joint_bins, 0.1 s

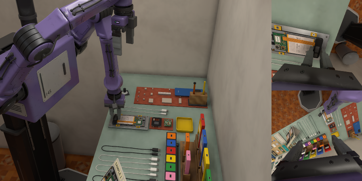R joints 143 -2 76 59 93 134 -168, 420 60 493, 0 0 -100, 0 100 0, 94. L joints 144 -13 12 140 31 -4 95, 305 183 33, 0 3 -100, -96 -29 0, 24. Torso joints 749. Base. Camera 837 -819 955, -32 76 -56, 92 39 0

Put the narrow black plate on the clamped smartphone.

128 128 128 128 128 128 128 255 128 131 128 128 127 129 126 66 128 128 128 128
